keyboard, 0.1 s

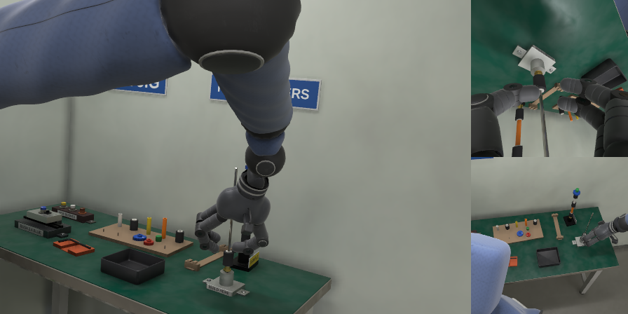R 6 337 977, -23 86 46, -97 -18 -14, 27, tips 0 -26 158, 15 25 160, -15 23 159. Camera 441, 1 13 99, 100 -9 0

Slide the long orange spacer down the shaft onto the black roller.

> a21 r1 s4 k1 x1 thumb 0 3 0 index 0 -2 0 middle 0 -2 1
